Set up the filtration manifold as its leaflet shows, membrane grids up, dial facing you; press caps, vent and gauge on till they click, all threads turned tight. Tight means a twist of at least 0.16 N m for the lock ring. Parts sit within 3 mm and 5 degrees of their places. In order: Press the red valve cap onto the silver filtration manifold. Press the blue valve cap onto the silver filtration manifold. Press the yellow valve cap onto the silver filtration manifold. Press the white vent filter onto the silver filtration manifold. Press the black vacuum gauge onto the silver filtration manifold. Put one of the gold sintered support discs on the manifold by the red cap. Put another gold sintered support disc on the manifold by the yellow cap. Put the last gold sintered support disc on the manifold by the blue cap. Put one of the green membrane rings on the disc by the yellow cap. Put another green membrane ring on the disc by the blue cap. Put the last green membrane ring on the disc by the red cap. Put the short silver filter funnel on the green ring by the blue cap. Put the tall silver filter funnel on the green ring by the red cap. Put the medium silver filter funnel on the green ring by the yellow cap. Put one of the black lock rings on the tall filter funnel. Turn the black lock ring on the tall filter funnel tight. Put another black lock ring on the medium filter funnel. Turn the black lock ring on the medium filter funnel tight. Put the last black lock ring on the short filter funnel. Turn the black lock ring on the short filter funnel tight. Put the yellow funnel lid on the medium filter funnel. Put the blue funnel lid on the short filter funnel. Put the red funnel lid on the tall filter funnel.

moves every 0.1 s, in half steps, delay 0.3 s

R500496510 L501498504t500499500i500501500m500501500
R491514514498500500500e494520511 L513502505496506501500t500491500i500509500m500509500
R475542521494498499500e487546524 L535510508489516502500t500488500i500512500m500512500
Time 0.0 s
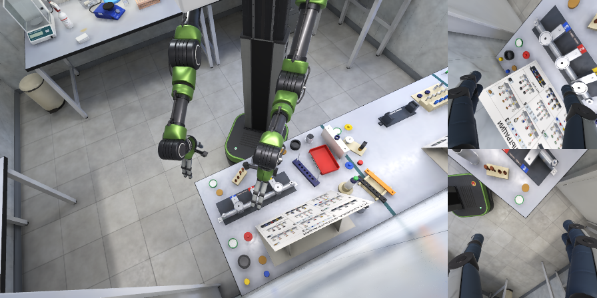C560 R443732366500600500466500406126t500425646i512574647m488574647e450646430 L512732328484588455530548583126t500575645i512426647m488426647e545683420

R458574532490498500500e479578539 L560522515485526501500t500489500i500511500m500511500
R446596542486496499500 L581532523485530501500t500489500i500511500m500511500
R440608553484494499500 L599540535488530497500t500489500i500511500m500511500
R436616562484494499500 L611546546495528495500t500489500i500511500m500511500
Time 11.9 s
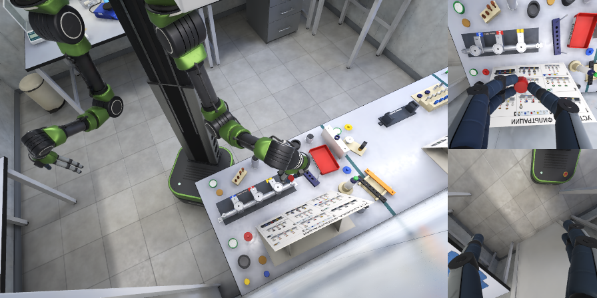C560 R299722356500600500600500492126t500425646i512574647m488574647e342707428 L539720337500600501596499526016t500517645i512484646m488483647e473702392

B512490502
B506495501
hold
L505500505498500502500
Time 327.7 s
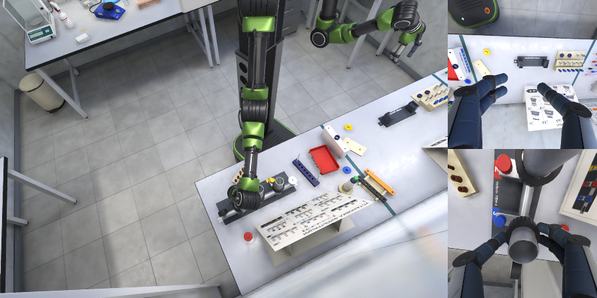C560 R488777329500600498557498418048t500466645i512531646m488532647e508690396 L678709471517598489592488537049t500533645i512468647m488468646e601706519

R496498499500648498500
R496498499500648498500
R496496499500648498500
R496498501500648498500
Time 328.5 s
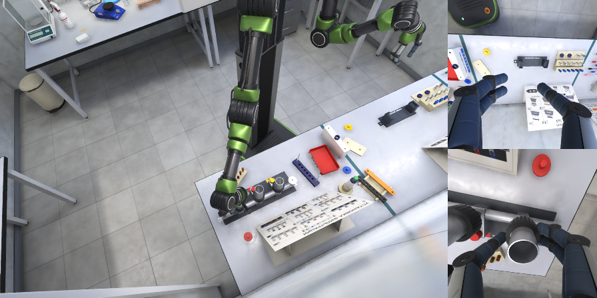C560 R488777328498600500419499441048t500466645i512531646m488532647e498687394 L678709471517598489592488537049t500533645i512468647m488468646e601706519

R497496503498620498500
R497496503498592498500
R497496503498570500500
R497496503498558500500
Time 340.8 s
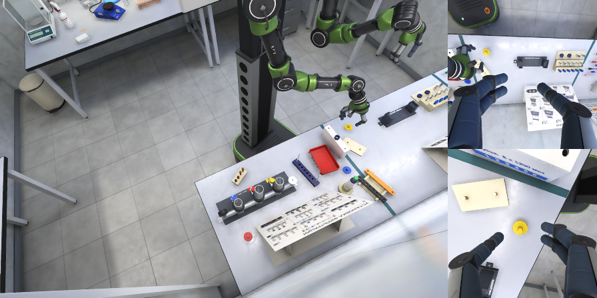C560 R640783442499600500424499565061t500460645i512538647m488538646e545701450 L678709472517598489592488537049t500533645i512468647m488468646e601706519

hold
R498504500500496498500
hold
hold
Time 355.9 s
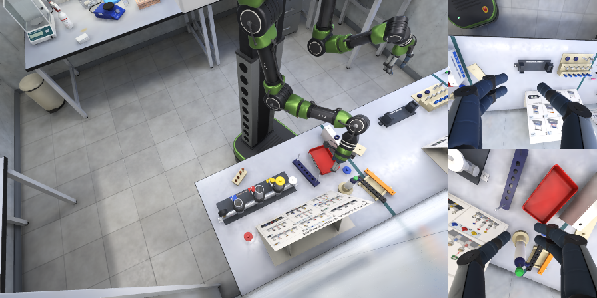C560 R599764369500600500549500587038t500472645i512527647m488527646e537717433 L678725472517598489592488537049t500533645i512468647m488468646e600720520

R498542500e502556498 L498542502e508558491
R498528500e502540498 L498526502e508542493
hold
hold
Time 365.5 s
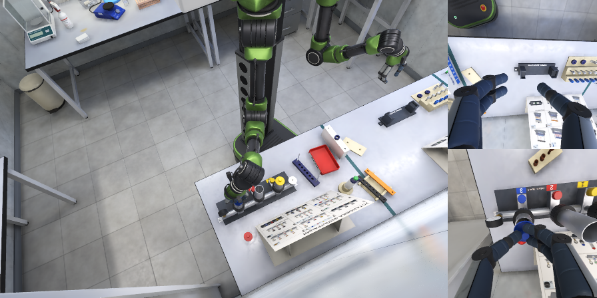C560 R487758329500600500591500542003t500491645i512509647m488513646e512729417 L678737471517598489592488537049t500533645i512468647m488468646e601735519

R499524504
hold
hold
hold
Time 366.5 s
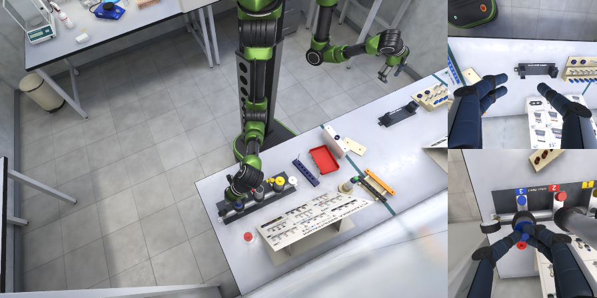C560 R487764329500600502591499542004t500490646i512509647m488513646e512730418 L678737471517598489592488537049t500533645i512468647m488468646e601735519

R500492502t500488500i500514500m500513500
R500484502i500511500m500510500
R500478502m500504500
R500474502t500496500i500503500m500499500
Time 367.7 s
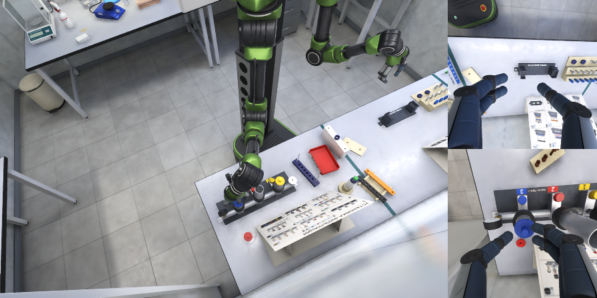C560 R487760328500600502590499544030t500476646i512523647m488523646e512729417 L678737471517598489592488537049t500533645i512468647m488468646e601735519

R515478456500472500500
R523508431500464500500
R528538416500460500500
R530562406498458500500
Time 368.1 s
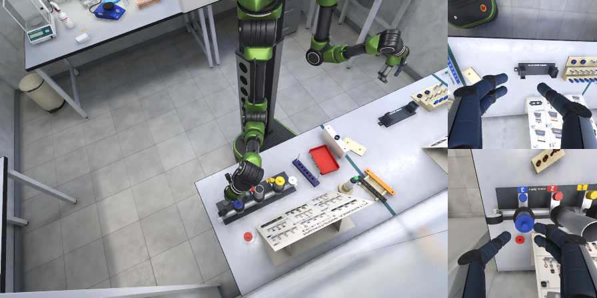C560 R487756326500600501588499548037t500472646i512527647m488527647e512729416 L678737471517598489592488537049t500533645i512468647m488468646e601735519

R530578406498458500500
R529590412498456500500
R527600422496456499500
R524604438496456499500
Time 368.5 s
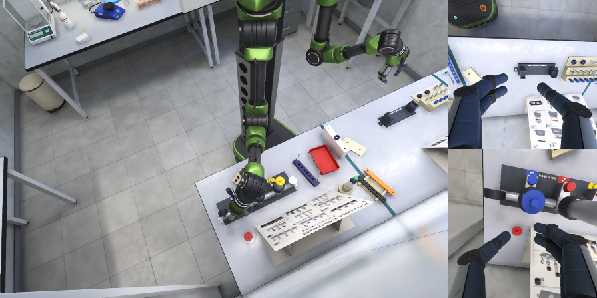C560 R491762313500600502575499566038t500472646i512527647m488527647e512726409 L678737471517598489592488537049t500533645i512468647m488468646e601735519

R518604453496458499500
R513596470496458499500
R506582483496460499500
R501564494496464499500
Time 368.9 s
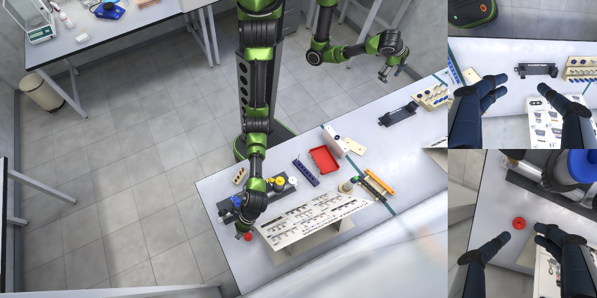C560 R496777301500600502558499581038t500472646i512527647m488527647e512722402 L678737471517598489592488537049t500533645i512468647m488468646e601735519

R500544498498472500500
R500526500
hold
hold
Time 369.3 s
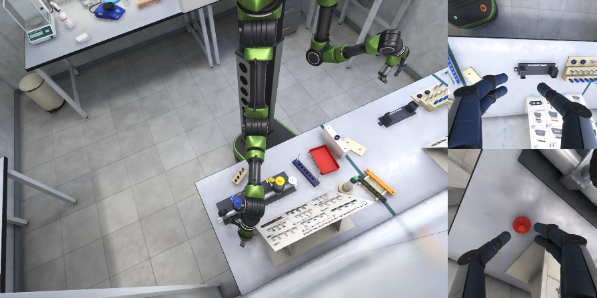C560 R497790298500600501540499592038t500472646i512527647m488527647e511721399 L678737471517598489592488537049t500533645i512468647m488468646e601735519

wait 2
R500504500498500500500t500505500i500496500m500496500
R499510496t500506500i500495500m500495500
R499516496i500495500
R498518498t500506500i500495500m500495500
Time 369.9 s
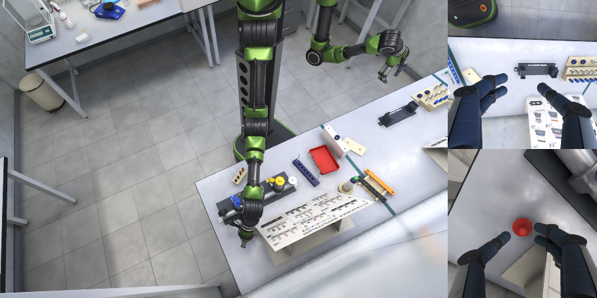C560 R497793297500600500535500594038t500472646i512527647m488527647e511720399 L678737471517598489592488537049t500533645i512468647m488468646e601735519

R500518500t500506500i500495500m500495500
R500516502t500506500i500495500m500495500
R500510502t500506500i500495500m500495500
Rt500506500i500495500m500495500
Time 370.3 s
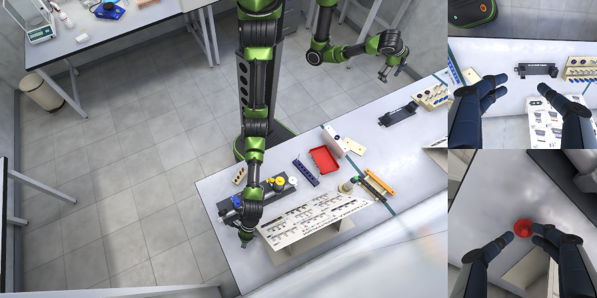C560 R497795297500600500535500594027t500478646i512522647m488522646e511720397 L678737471517598489592488537049t500533645i512468647m488468646e601735519

Rt500506500i500495500m500495500
Rt500506500i500495500m500495500
Rt500506500i500495500m500495500
Rt500501500i500495500m500499500
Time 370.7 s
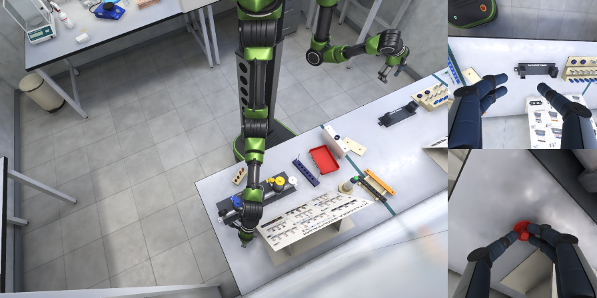C560 R496797296500600500535500594014t500485646i512516647m488516647e510719397 L678737471517598489592488537049t500533645i512468647m488468646e601735519

Rt500500499i500494499m500500499
Rt500505498i500498499m500496499
Rt500509496i500497498m500494498
Rt500510496
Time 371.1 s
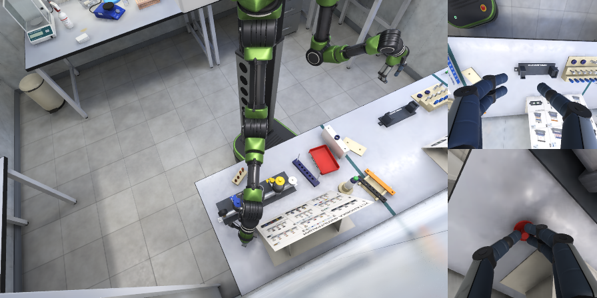C560 R496797296500600500535500594006t500490647i512511647m488514647e510719397 L678737471517598489592488537049t500533645i512468647m488468646e601735519

R501494504t500508497i500496498m500494498
R501476506m500493497
R504454511500504500500i500495498
R507422524500508500500
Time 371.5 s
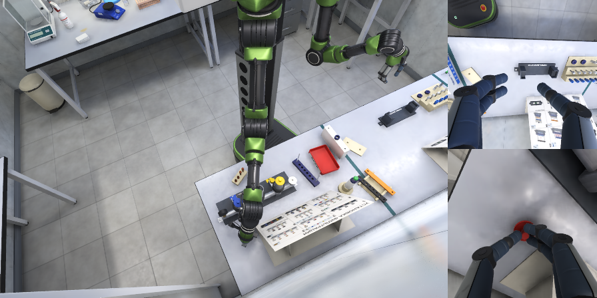C560 R496797296500600500535500594004t500491645i512511647m488514647e510719397 L678737471517598489592488537049t500533645i512468647m488468646e601735519

R514400542500514500500
R520382559500516500500
R525376575500518500500t500508496i500495498m500492497
R527374584500518498500t500509496i500494498m500491497
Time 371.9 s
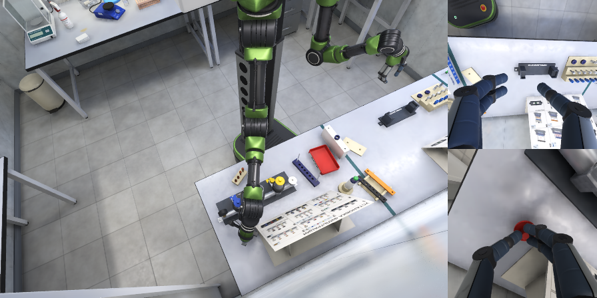C560 R497792297500600500536500593004t500491645i512510646m488514647e511721399 L678737471517598489592488537049t500533645i512468647m488468646e601735519

R528376588500518498500
R528376588502520498500
R530376590502520500500
R530378590502520500500
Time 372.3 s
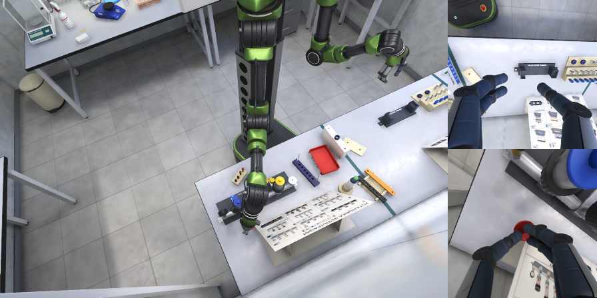C560 R500774307500600499544501590003t500492645i512510646m488514647e513726409 L678737471517598489592488537049t500533645i512468647m488468646e601735519

R529382592502518500500
R529394592502518498500
R528412590502518498500
R526450579502520498500
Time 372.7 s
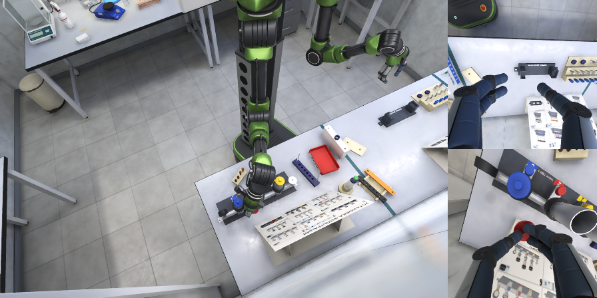C560 R505755320500600499553501584003t500492645i512510646m488514647e515729417 L678737471517598489592488537049t500533645i512468647m488468646e601735519

R521486566502520500500
R515516544502516500500
R509526526502512500500
R503524513
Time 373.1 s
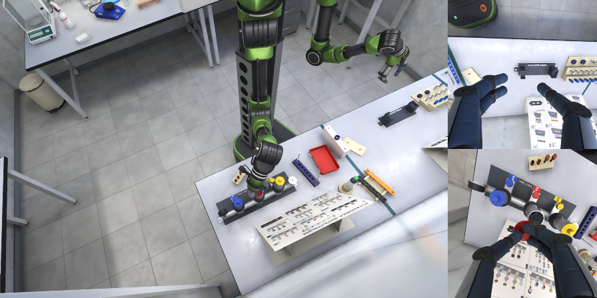C560 R509741334501600499561501579003t500492645i512509646m488514647e516731421 L678737471517598489592488537049t500533645i512468647m488468646e601735519

hold
R500506502500502500500
hold
R500498502
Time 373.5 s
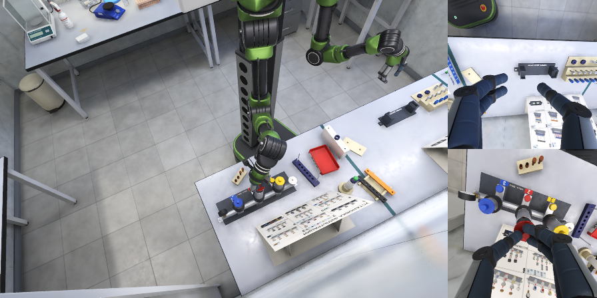C560 R511744339500600500567500574003t500492645i512509646m488514647e517732426 L678737471517598489592488537049t500533645i512468647m488468646e601735519

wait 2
R498508502
R498520500
R498532500
R498536500
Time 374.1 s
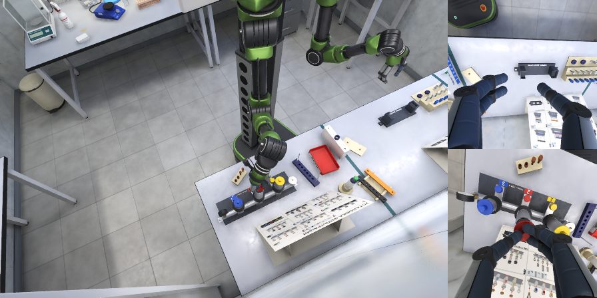C560 R511744339500600500568500573003t500492645i512509646m488514647e517732427 L678737471517598489592488537049t500533645i512468647m488468646e601735519

R500532502
R500524502
Rt500508497m500490496
hold
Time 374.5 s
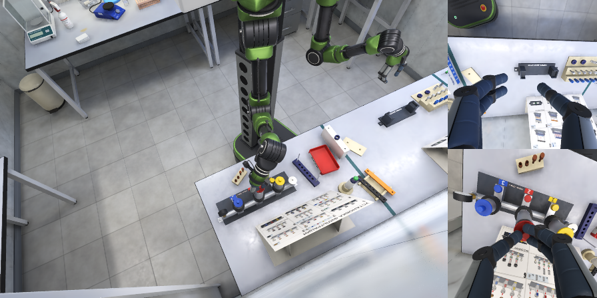C560 R511748339500600500568500573003t500492645i512509646m488514647e517733428 L678737471517598489592488537049t500533645i512468647m488468646e601735519

hold
Rt500506498i500497499m500493498
Rt500502499i500499499m500498499
R500500502t500499500i500501500m500501500
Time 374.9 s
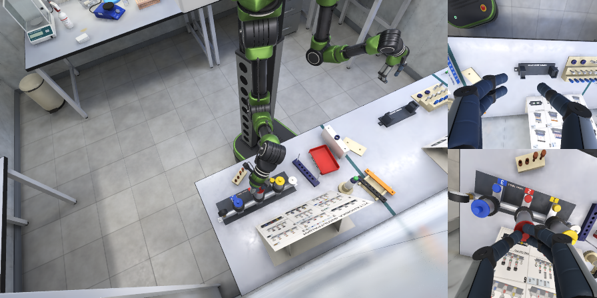C560 R511751339500600500568500573003t500491645i512509646m488513646e517733430 L678737472517598489592488537049t500533645i512468647m488468646e601735519

R498498502500498500500t500498500i500502500m500502500
Rt500497500i500504500m500503500
Rt500496500i500505500m500504500
R500492502t500487500i500514501m500512500
R499486504500498500500i500511501m500510500
R500478502m500505500
R500474502m500499500
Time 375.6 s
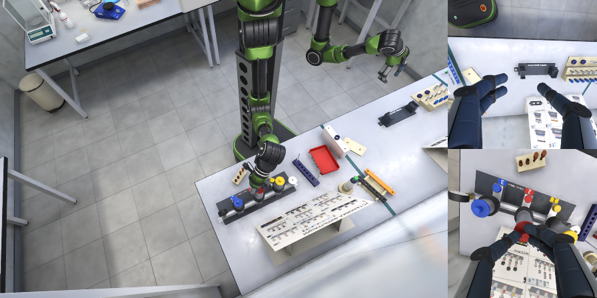C560 R511751339500600500567500574009t500488646i512512646m488517647e517733430 L678737471517598489592488537049t500533645i512468647m488468646e601735519

hold
hold
R500494502
hold
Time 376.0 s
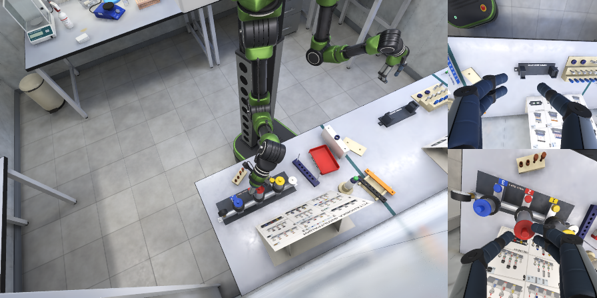C560 R511749339500600500567500575030t500476646i512523647m488525647e517733429 L678737471517598489592488537049t500533645i512468647m488468646e601735519

hold
hold
R495482505500502500500
R489468512500506500500
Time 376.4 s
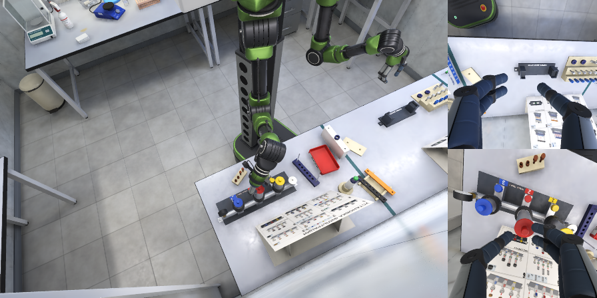C560 R511747339500600500567500575030t500476646i512523647m488523647e517733428 L678737471517598489592488537049t500533645i512468647m488468646e601735519

R468464526500514500500
R447474546500522500500
R423496563500530500500
R410512575500534500500
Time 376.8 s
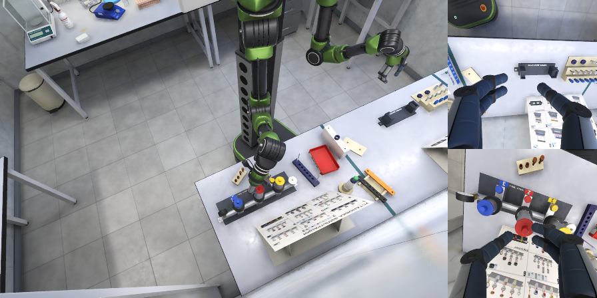C560 R510745340500600500568500574030t500476646i512523647m488523647e517732427 L678737471517598489592488537049t500533645i512468647m488468646e601735519

R406524578500534500500
R410530575500534500500
R423528565502534500500
R435524556502534502500
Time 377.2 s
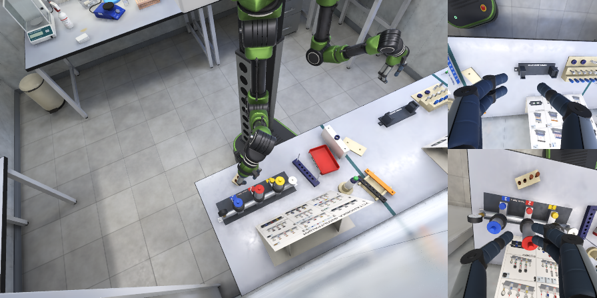C560 R499744349500600500578500562030t500476646i512523647m488523647e515733432 L678737471517598489592488537049t500533645i512468647m488468646e601735519

R450518541502530502500
R463514531500522502500
R477508520500514500500
hold
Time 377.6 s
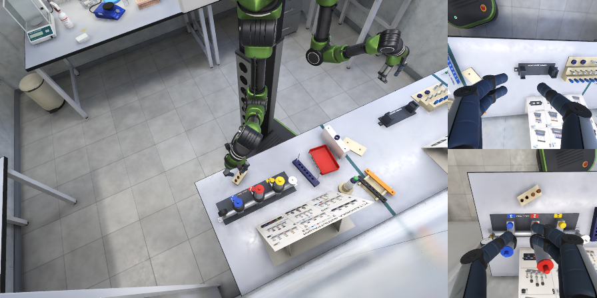C560 R487748358500600500588500547030t500476646i512523647m488523647e514734440 L678737472517598489592488537049t500533645i512468647m488468646e601735519

hold
hold
hold
hold
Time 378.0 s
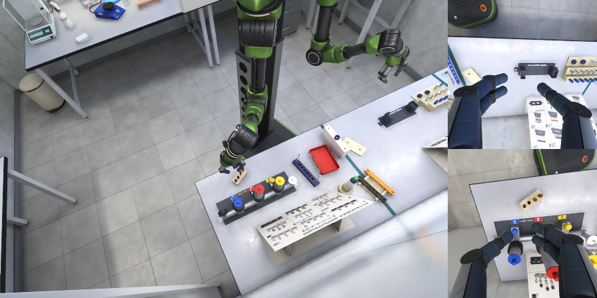C560 R483750361500600500592500540030t500476646i512523647m488523647e514735443 L678737471517598489592488537049t500533645i512468647m488468646e601735519

hold
hold
hold
hold
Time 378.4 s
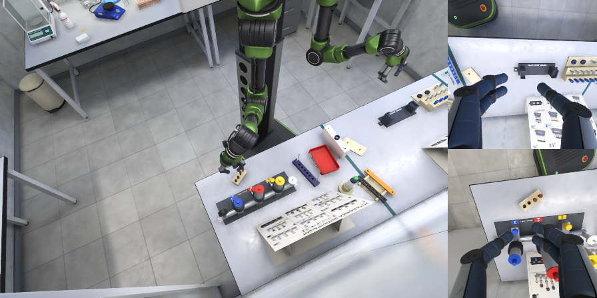C560 R483750361500600500592500540030t500476646i512523647m488523647e514735443 L678737471517598489592488537049t500533645i512468647m488468646e601735519

hold
hold
hold
hold
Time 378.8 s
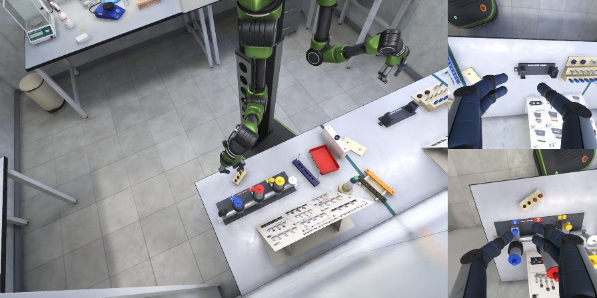C560 R483750361500600500592500540030t500476646i512523647m488523647e514735443 L678737471517598489592488537049t500533645i512468647m488468646e601735519

done
